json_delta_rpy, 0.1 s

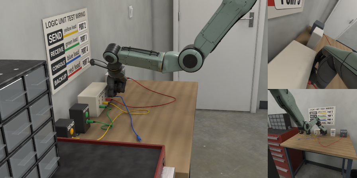R 694 103 893, 7 20 -98, 30 -94 -17, 0, tips 21 45 128, 24 68 131, 8 54 76, -13 52 68. Base. Camera -229 1215 1438, 55 -77 -33, -82 -57 -4

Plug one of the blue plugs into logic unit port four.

{"arm": {"position": {"x": 0.4, "y": 0.0, "z": 0.2}, "rotation": {"roll": 0.0, "pitch": 0.1, "yaw": 0.2}}}
